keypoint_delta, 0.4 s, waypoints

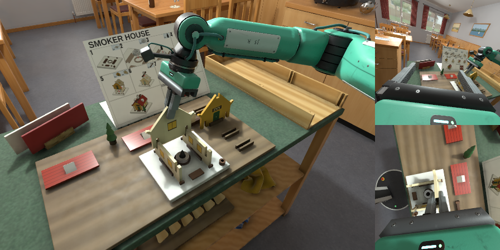R -50 361 481, -28 94 -19, -56 0 83, 8. L -258 207 100, -23 7 97, 97 -8 23, 110. Base. Camera 525, 0 64 77, 100 1 0

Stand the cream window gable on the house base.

R500510500497500506505500493 L500500500500500500500500500 B500500500
